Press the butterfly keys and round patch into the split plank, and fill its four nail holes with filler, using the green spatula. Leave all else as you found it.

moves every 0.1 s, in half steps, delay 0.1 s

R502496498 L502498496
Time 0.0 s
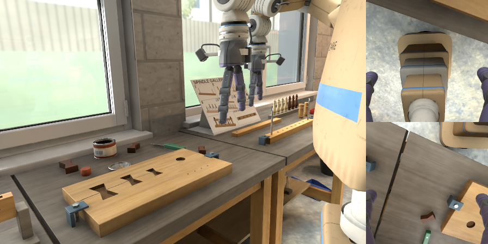C513 R562532466500600500455500411126t500426646i500574647e612448481 L528527389500600500546500589126t500575646i500426647e508448340

B501500503
B503500511
R500498496 B506500521
B510500531
L498498498 B513501541
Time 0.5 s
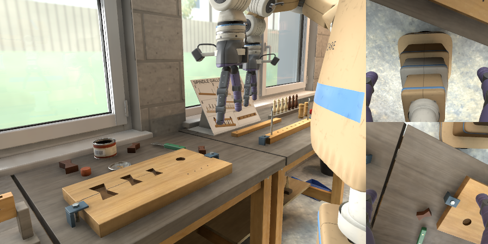C513 R553532465500600500460500408126t500426646i500574647e601448483 L524527386500600500540500592126t500575646i500426647e506448336

B515501550
B517501559
B520501566
B522502572
B522502575
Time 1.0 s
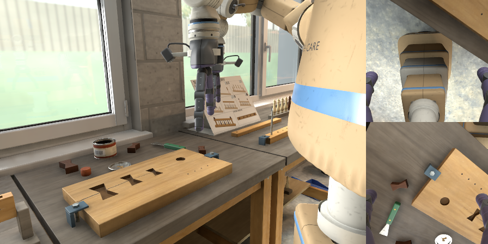C513 R519532458500600500482500402126t500426646i500574647e562448486 L508527374500600500518500598126t500575646i500426647e502448321

B523502578
B524502579
B525502580
B524501579
B522501576
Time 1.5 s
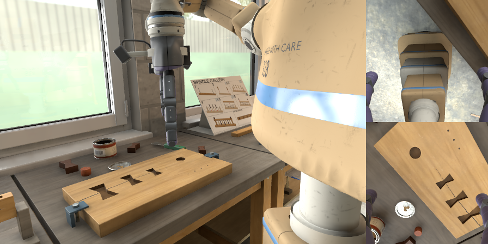C513 R478532437500600500511500401126t500426646i500574647e511448477 L493527354500600500489500599126t500575646i500426647e503448302

B521502571
B520502565
B518501558
B515501550
B512501540
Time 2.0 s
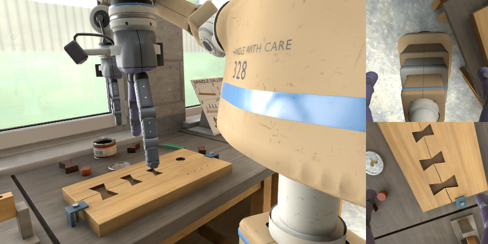C513 R452532412500600500534500406126t500426646i500574647e475449459 L485527335500600500466500594126t500575646i500426647e507448286

B509500530
B506500520
hold
hold
hold
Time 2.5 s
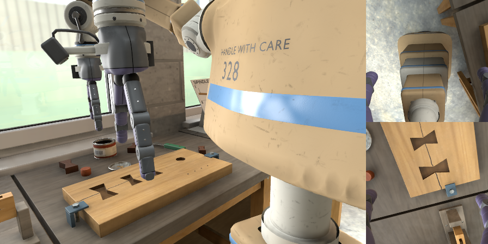C513 R446532404500600500540500408126t500426646i500574647e466449453 L484527329500600500460500592126t500575646i500426647e509448283

hold
hold
R487508517500512500500t500503500i500497500
R470520538500526500500t500512500i500488500
R455532554500538500500t500512500
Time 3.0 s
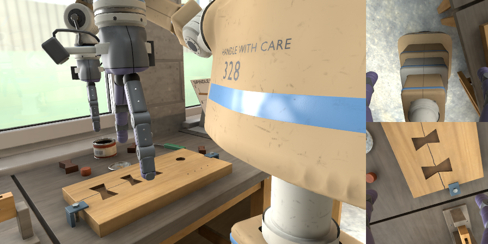C513 R442534409501600500531499405121t500431647i500569647e466452455 L484527329500600500460500592126t500575646i500426647e509448283

R445536563500544502500t500510499i500490499
R441540569502548502500t500507500i500490500
R441540567502550502500t500505500i500489500e497526510
R441540567502550502500t500505500i500488500e492522502
R441538569502548502500t500506500i500489500e488530501
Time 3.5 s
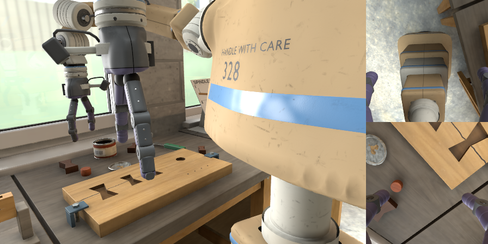C513 R426545426501600500487500401090t500444646i500551647e465460459 L484527329500600500460500592126t500575646i500426647e509448283

R439540571500550502500t500507500i500489500e484536497
R439540569500550502500t500508500i500488500e479536489
R439540567502550502500t500508500i500488500e473532477
R439540567502548504500t500508500i500488500e466536468
R439538567502548504500t500508500i500489500e460544454
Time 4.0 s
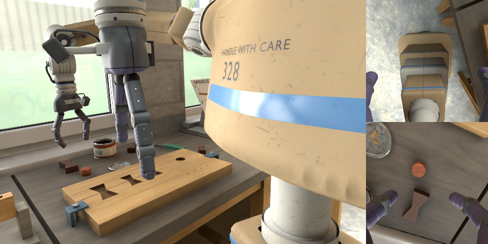C513 R409557446501600499445500417061t500456646i500534647e459469455 L484527329500600500460500592126t500575646i500426647e509448282

R443538565502546502500t500508500i500495500
R456530550502538502500t500512500i500496500
R468520534502528504500t500512500
R483506517t500503499i500493498e475544449
Rt500509497i500483495e487526471
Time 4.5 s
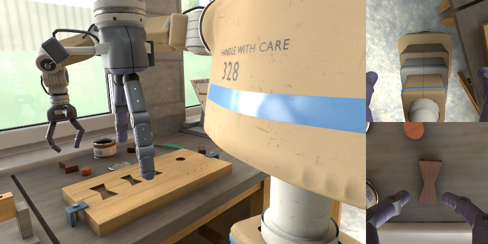C513 R398565458501600500422501437038t500471646i500526646e449481440 L484527329500600500460500592126t500575646i500426647e509448282

Rt500503500i500501500
R506498496t500502501
R506502496
R504522496
R504544496
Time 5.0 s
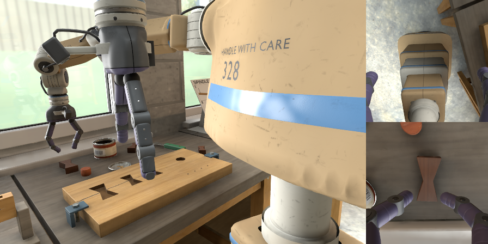C513 R397567458500600500422500437036t500473646i500526646e449484438 L484527329500600500460500592126t500575646i500426647e509448282

R504552496
R506546496t500505500i500495500
R506536498
R506526500t500505500
R506512498t500505500i500495500
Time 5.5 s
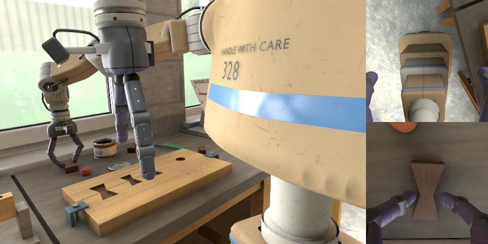C513 R397580458500600500422501437027t500478646i500522646e449493436 L484527329500600500460500592126t500575646i500426647e509448282

Rt500505500i500495500
Rt500505500
Rt500505500i500495500
Rt500503500i500495500
Rt500505498i500491497
Rt500510495i500485493
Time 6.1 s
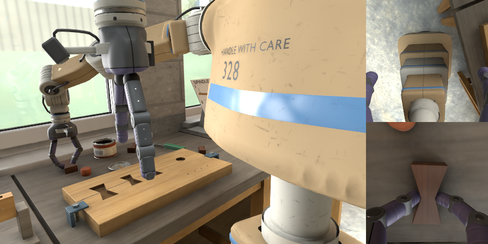C513 R397580458500600500422500437017t500484647i500517647e449494435 L484527329500600500460500592126t500575646i500426647e509448282

Rt500513494i500482492
hold
Rt500514494i500481492
Ri500480492
Ri500480491
R506484498t500515494i500479491
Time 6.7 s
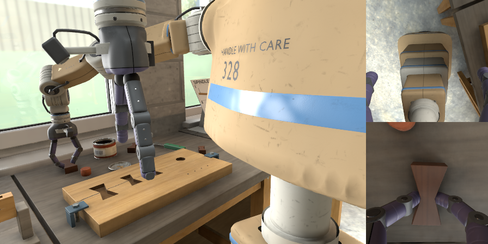C513 R397580458500600500422500437014t500485646i500516646e449494436 L484527329500600500460500592126t500575646i500426647e509448282

R506466498i500478491
R508456498i500478490
R510454498t500516493i500477489
R508464498i500476489
hold
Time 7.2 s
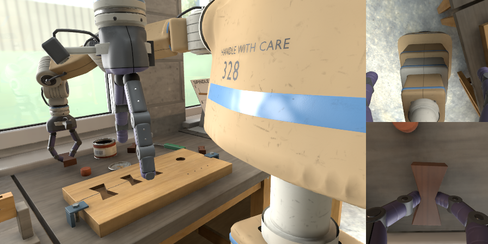C513 R397572458500600500422500437013t500486646i500516646e449487437 L484527329500600500460500592126t500575646i500426647e509448282

Rt500517492i500475488
hold
Ri500474487
Rt500518492i500473487
R508494498
R508486498t500519491i500472486e500496496 L504488498e500494504
R508470498e499486490 L504472498e500478504
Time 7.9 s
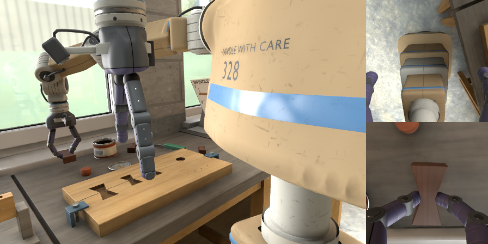C513 R397571458500600500422500437013t500486645i500516646e449486437 L484527329500600500460500592126t500575646i500426647e509447282

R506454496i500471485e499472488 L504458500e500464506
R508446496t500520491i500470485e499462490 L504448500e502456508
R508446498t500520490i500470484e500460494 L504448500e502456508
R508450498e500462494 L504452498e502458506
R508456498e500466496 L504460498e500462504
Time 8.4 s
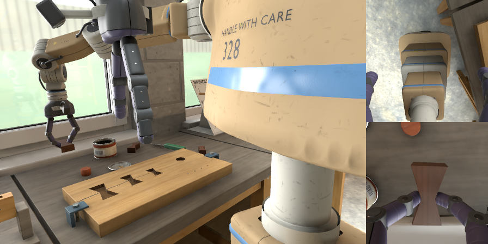C513 R397559458500600500422500437013t500486645i500516646e449476436 L484514330500600500460500592126t500575646i500426647e510436283

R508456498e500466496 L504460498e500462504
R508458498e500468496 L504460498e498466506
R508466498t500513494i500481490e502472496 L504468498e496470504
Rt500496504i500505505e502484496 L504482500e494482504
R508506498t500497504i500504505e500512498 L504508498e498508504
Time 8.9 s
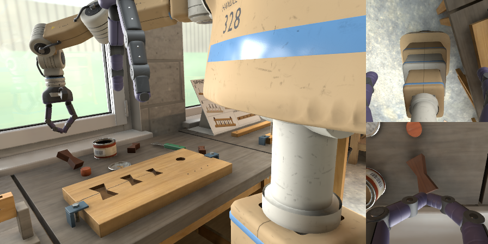C513 R397549458500600500422500437000t500494642i500505642e449467435 L484505329500600500460500592126t500575646i500426647e509427283

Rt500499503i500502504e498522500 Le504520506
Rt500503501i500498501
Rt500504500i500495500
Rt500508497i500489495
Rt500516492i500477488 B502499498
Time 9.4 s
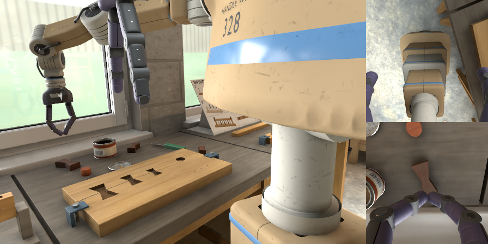C513 R397551458500600500422500437000t500493647i500507647e449470435 L484507329500600500460500592126t500575646i500426647e510430283

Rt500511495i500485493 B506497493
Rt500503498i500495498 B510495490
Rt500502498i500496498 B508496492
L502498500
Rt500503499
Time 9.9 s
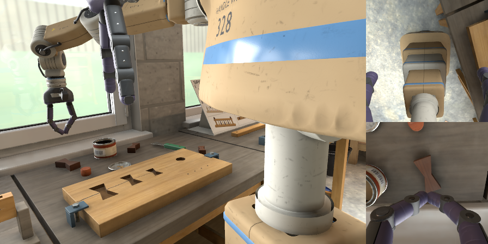C513 R395552462500600500421501439000t500493646i500506647e447470438 L479507331501600500462500593126t500575646i500426647e505430284

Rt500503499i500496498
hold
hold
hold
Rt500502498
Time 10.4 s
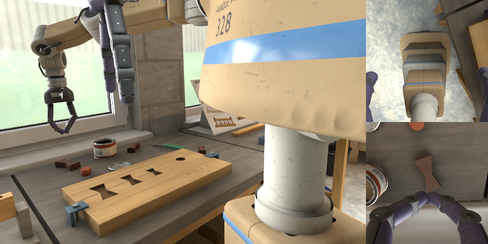C513 R396551462500600500421500439000t500493646i500507646e447470438 L480507331500600500462500593126t500575646i500426647e505430284

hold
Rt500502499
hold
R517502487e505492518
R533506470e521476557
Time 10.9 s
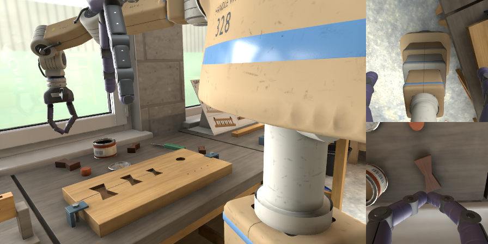C513 R396551461500600501421500439000t500493646i500506646e448469440 L480507331500600500462500593126t500575646i500426647e505430284

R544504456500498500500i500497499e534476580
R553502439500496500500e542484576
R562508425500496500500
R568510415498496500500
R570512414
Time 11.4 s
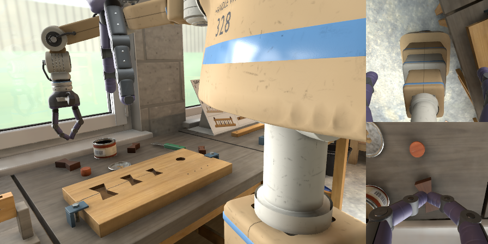C513 R408554447499600501422500437000t500493646i500506646e458465459 L480507331500600500462500593126t500575646i500426647e505430284

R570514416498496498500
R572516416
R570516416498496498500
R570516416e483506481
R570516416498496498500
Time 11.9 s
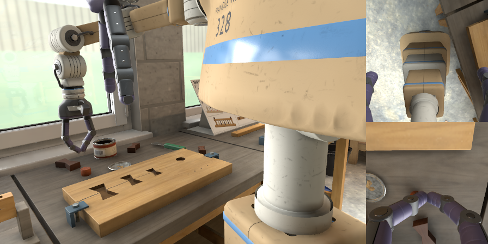C513 R426559425499600501424500435000t500493646i500506646e459467459 L480507331500600500462500593126t500575646i500426647e505430284

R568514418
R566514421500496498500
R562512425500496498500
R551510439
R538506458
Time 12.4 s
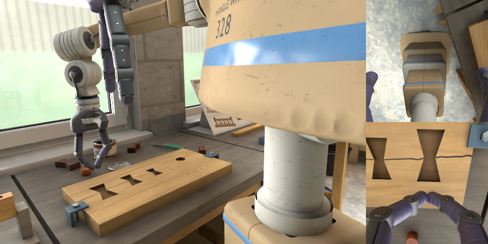C513 R443563404500600501426500433000t500493646i500506646e452471449 L480507331500600500462500593126t500575646i500426647e505430284

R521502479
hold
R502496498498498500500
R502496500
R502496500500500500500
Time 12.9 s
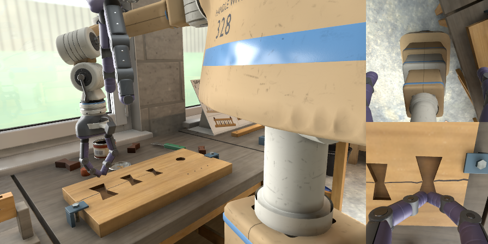C513 R446564400500600500426500433000t500493646i500506646e451472447 L480507331500600500462500593126t500575646i500426647e505430285

R502494500t500502499
R502486498t500496500i500504500e498486498
R502480498t500485501i500515501e498480498
R504484500t500481500i500521500
Rt500484500i500517500
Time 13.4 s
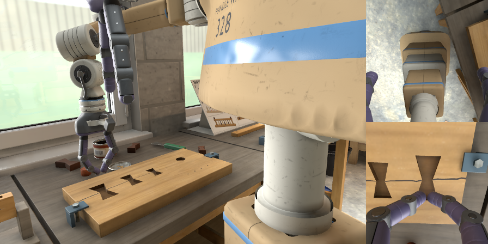C513 R446562400500600500426500433014t500483646i500514647e451469447 L480507331500600500462500593126t500575646i500426647e505430284

R502496500
Rt500497500
Ri500501500
Rt500501500
R504496498
R504494496i500499500
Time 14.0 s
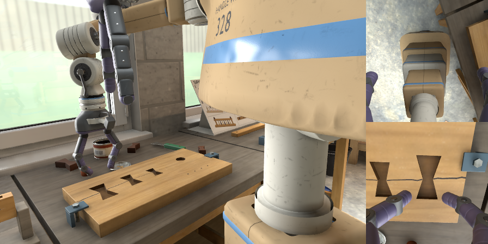C513 R447561400500600500426500433038t500472646i500527646e451469447 L480507331500600500462500593126t500575646i500426647e505430284

R504494498
hold
hold
hold
B499498504
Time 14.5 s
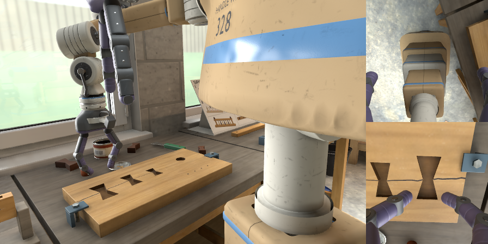C513 R447561400500600500426500433037t500473646i500527646e451469447 L480507331500600500462500593126t500575646i500426647e505430284

B497491518
B493482535
B491475548
B491474551
B492478543
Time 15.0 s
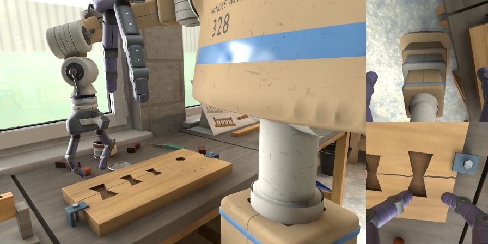C513 R441561397500600500435500424037t500473646i500527646e439469444 L483507333500600500451500587126t500575646i500426647e513430290

B495487526
hold
hold
hold
hold
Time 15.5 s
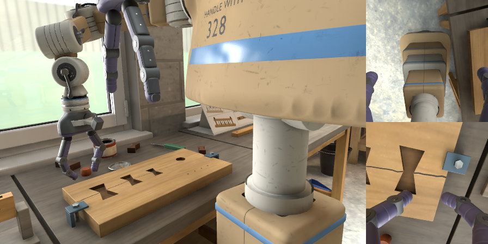C513 R439561394500600500439500421037t500473646i500527646e434469442 L484507333500600500447500585126t500575646i500426647e516430291

hold
hold
hold
hold
R489498523
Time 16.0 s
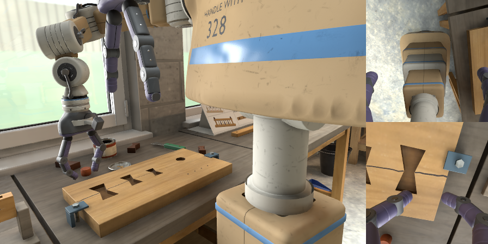C513 R439561395500600500439500421037t500473646i500527646e435469442 L483507333500600500447500585126t500575646i500426647e516430291

R472500547500498500500
R459500570500496500500
R452500581500496500500
R448502587500496500500
R448502587500496502500
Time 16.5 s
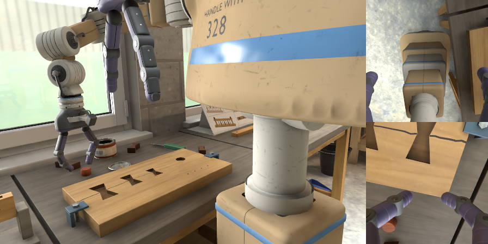C513 R427562413501600499441500419037t500473646i500527646e441468458 L483507333500600500447500585126t500575646i500426647e516430291

R448502589502496502500
R448500589502494502500
R448500587
R446502587500496500500
R448502587500494500500
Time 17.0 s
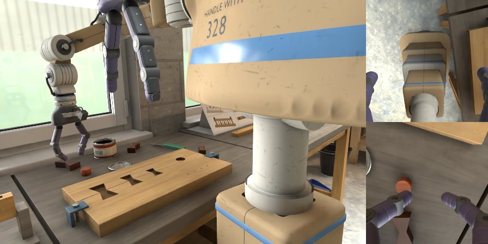C513 R412563437501600499444500417037t500473646i500527646e448468468 L483507333500600500447500585126t500575646i500426647e516430291

R448502587e496498496
R450500585502496502500e489500487
R452498579502496502500e483504477
R461500566502496502500e481508473
R470498548e481510473
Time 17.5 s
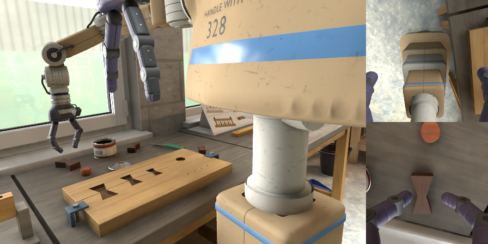C513 R398565459501600499448500415037t500473646i500527646e446468465 L483507333500600500447500585126t500575646i500426647e516430291

R485498525502498502500e487504479
R498496506e496502490
hold
hold
R502522496
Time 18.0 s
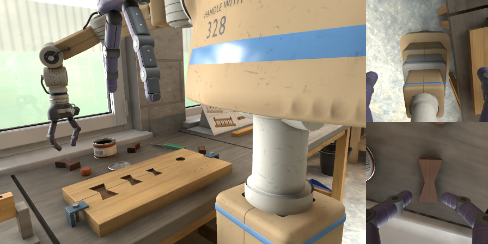C513 R396565462500600500448500414037t500473646i500527646e445469463 L483507333500600500447500585126t500575646i500426647e516430291

R502546494
R502552496
R504546498t500505500i500495500
R504538500
R504526500t500505500i500495500
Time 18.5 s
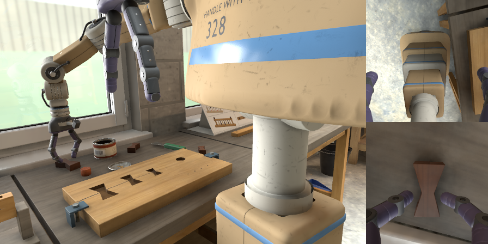C513 R395578462500600500448500414030t500476646i500523646e442477457 L483507333500600500447500585126t500575646i500426647e516430291

R504512498t500505500i500495500
Rt500505500i500495500
Rt500505500i500495500
Rt500505500i500495500
R504496500t500505500i500495500
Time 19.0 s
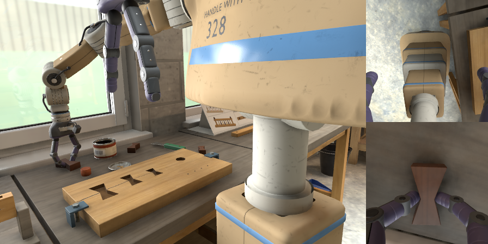C513 R395580462500600500449500414017t500483646i500517647e442478456 L483507333500600500447500585126t500575646i500426647e516430291

Rt500503499i500495498
Rt500510495i500483492
Rt500518491i500472486
Rt500520490i500471485
Rt500520490i500471485
